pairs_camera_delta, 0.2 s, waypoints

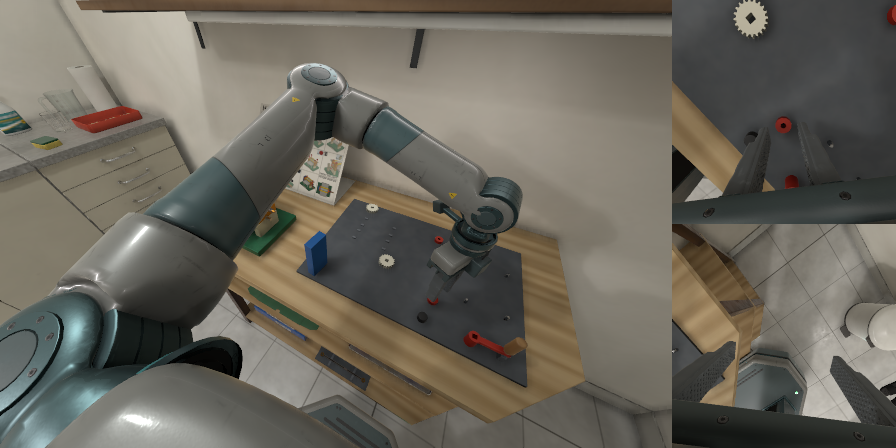R 559 252 258, 0 72 70, 29 67 -69, 128. L 243 156 530, 0 72 69, 86 -36 37, 37. Base. Head 29 44. Camera 546, 0 -72 -70

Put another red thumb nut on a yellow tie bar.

R: position x=-1 y=+0 z=+0 rotation rx=-0.1 ry=-0.2 rz=+0.0 | L: position x=-1 y=+10 z=+9 rotation rx=+0.0 ry=+0.3 rz=+0.1 grip=+10 | base forward=+0 left=+0 turn_left=+0.0 | head pan=-0.1 tilt=+0.0
